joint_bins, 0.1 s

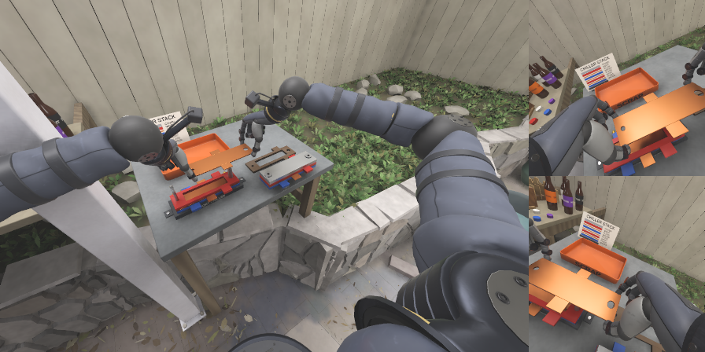R joints 91 57 -84 99 83 -57 41, 602 -209 117, -4 29 -96, 99 17 1, 34, tips 15 13 124, 15 80 126, 6 45 62, -10 42 56, -22 42 51. L joints 93 22 -85 102 56 -80 97, 572 -23 116, 6 -29 -95, -99 -16 -1, 34, tips 15 -13 124, 15 -80 125, 6 -45 63, -10 -43 56, -22 -42 51. Torso joints 551. Base. Camera 126 -36 467, 66 -32 -69, -43 -90 0

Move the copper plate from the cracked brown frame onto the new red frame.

127 124 127 133 121 128 139 51 128 128 128 128 128 128 128 128 128 128 128 128 128 128 128 126 137 128 137 127 129 128 51 128 128 128 128 128 128 128 128 128 128 128 128 128 128 128 130 128 128 128
